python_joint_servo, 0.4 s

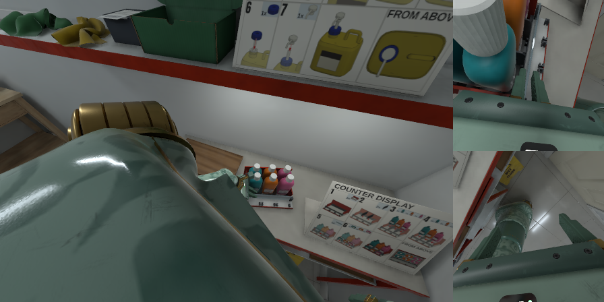R joints 17 43 -44 110 78 -110 81, 326 -249 187, 0 0 -100, 0 -100 0, 110. L joints -17 21 -7 88 68 -39 -47, 334 240 68, 56 -42 -71, -60 -80 -1, 12. Torso joints 619. Base. Head 57 51. Camera 54 63 791, 34 52 -78, 84 -55 0
right.servo_j([0.291, 0.754, -0.766, 1.926, 1.354, -1.921, 1.413])
right.gripper.move(0.110)
left.servo_j([-0.300, 0.358, -0.130, 1.527, 1.183, -0.682, -0.822])
left.gripper.move(0.012)
torso.move(0.619)
base.move(0.000, 0.000, 0.000)
head.move(0.993, 0.899)

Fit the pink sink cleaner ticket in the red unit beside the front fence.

right.servo_j([0.290, 0.755, -0.766, 1.928, 1.354, -1.921, 1.414])
left.servo_j([-0.450, 0.387, -0.077, 1.754, 1.060, -0.766, -0.645])
head.move(0.992, 0.898)
